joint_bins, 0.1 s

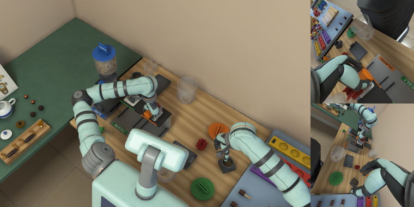R joints 120 79 -59 123 152 -101 57, 364 -133 402, -14 -18 -97, 58 78 -23, 46, tips 13 10 104, 18 69 105, 3 69 105. L joints 67 75 -40 113 133 -112 -5, 462 277 193, 5 45 -89, 4 89 45, 17, tips 13 -20 104, 14 -61 105, 5 -38 53. Torso joints 164. Base. Camera -240 -276 1478, 48 35 -80, 58 -81 -1

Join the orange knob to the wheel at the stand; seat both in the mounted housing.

128 128 128 128 128 128 128 147 128 128 128 128 128 128 128 128 128 128 128 128 128 128 128 128 50 128 133 129 128 123 129 128 128 128 128 128 128 128
